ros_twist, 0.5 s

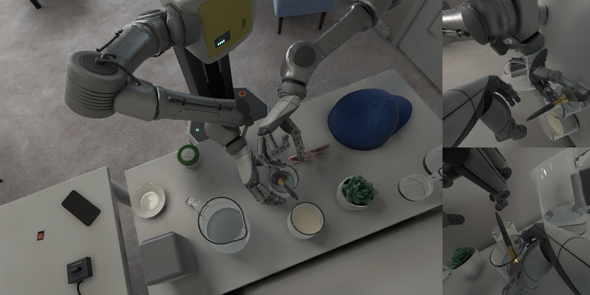R 624 -261 55, 68 53 -51, 62 -79 0, 93, tips 10 -3 134, 25 106 136, 6 106 136, -11 106 132. L 619 -252 186, 82 -30 -48, 33 94 -3, 50, tips 13 -18 134, 26 -84 136, 7 -84 136, -11 -43 71. Camera 740 -468 773, -39 19 -90, 65 75 -13

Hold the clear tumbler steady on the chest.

right_twist: {linear: {x: -0.005, y: -0.003, z: 0.004}, angular: {x: 0.00, y: 0.00, z: 0.00}}
right_gripper: {position: 0.098}
right_thumb: {thumb_x: 0.000, thumb_y: 0.002, thumb_z: 0.001}
right_index: {index_x: 0.000, index_y: -0.002, index_z: 0.000}
right_middle: {middle_x: 0.000, middle_y: 0.000, middle_z: 0.000}
right_ring: {ring_x: 0.000, ring_y: 0.000, ring_z: 0.000}
left_twist: {linear: {x: -0.031, y: 0.021, z: 0.060}, angular: {x: 0.00, y: 0.00, z: 0.00}}
left_gripper: {position: 0.050}
left_thumb: {thumb_x: 0.000, thumb_y: 0.000, thumb_z: 0.000}
left_index: {index_x: 0.000, index_y: 0.000, index_z: 0.000}
left_middle: {middle_x: 0.000, middle_y: 0.000, middle_z: 0.000}
left_ring: {ring_x: 0.000, ring_y: 0.000, ring_z: 0.000}
